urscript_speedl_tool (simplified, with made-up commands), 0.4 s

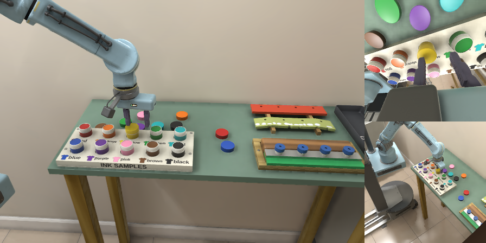R -152 461 681, 0 100 0, 99 0 -15, 45. Base. Camera 535, 0 56 83, 100 0 0

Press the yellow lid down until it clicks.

speedl(in_tool([-0.001, 0.014, 0.039, 0.00, 0.00, 0.00]), a=5)
rq_move(168)
set_base([0.000, 0.000, 0.000])
